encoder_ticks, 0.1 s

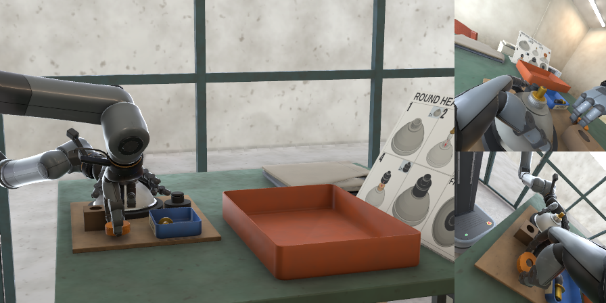R joints 62 82 -68 94 131 -70 -82, 527 -303 37, 1 1 -100, -12 99 1, 40, tips 17 16 124, 26 71 125, 6 72 125, -13 40 65. L joints 12 19 -44 110 8 -31 86, 537 -104 51, 11 -91 -40, -99 -8 -9, 96, tips 21 16 121, 31 -120 117, 6 -109 123, -22 -144 97. Torso joints 557. Base. Camera 590 -1480 388, 13 98 -18, 99 -13 -1
2750,2979,1278,3115,3542,1251,1118,40,17,16,124,26,71,125,6,72,125,-13,40,65,2187,2261,1545,3304,2137,1695,3023,96,21,16,121,31,-120,117,6,-109,123,-22,-144,97,557,0,0,2048

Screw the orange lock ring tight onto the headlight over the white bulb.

2799,2958,1283,3077,3557,1136,1047,24,18,38,120,25,60,123,6,60,122,-13,40,62,2188,2262,1544,3297,2142,1693,3024,96,17,6,124,31,-120,117,6,-96,125,-22,-144,97,557,0,0,2048
